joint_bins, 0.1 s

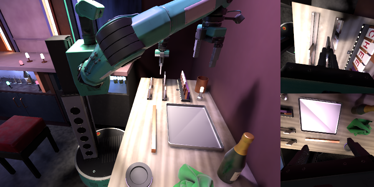R joints 148 52 -128 84 -59 105 -155, 550 -423 429, 0 0 -100, 0 -100 0, 110. L joints 119 35 -117 103 -68 77 -47, 567 161 189, -1 1 -100, 95 -30 -1, 7. Torso joints 611. Base. Camera 207 -924 614, 14 84 -53, 99 -17 -1

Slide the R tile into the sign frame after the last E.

128 128 128 128 128 128 128 255 125 117 131 115 131 129 127 10 129 128 128 128
